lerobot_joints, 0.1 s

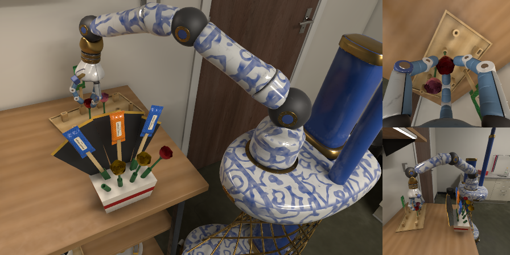R joints 48 58 -7 55 15 65 16, 482 -468 126, 13 4 -99, 30 -95 0, 31, tips 0 -25 145, 20 12 145, -20 12 145. Torso joints 576. Base. Camera 663 442 762, -44 -65 -62, -87 47 12
{"j1.pos": 47.6, "j2.pos": 57.9, "j3.pos": -7.1, "j4.pos": 54.8, "j5.pos": 14.5, "j6.pos": 65.3, "j7.pos": 15.6, "grip.pos": 22, "thumb_x.pos": 0.0, "thumb_y.pos": -24.8, "thumb_z.pos": 145.4, "index_x.pos": 20.4, "index_y.pos": 11.5, "index_z.pos": 145.5, "middle_x.pos": -19.9, "middle_y.pos": 11.5, "middle_z.pos": 145.3, "t1.pos": 576.0, "forward.pos": 0.0, "left.pos": 0.0, "turn_left.pos": 0.0}

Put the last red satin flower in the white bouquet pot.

{"j1.pos": 47.6, "j2.pos": 57.1, "j3.pos": -7.2, "j4.pos": 54.4, "j5.pos": 14.4, "j6.pos": 66.5, "j7.pos": 15.8, "grip.pos": 12, "thumb_x.pos": 0.0, "thumb_y.pos": -18.5, "thumb_z.pos": 142.9, "index_x.pos": 11.5, "index_y.pos": 7.1, "index_z.pos": 141.7, "middle_x.pos": -10.9, "middle_y.pos": 6.7, "middle_z.pos": 141.7, "t1.pos": 576.0, "forward.pos": 0.2, "left.pos": 0.1, "turn_left.pos": 0.0}
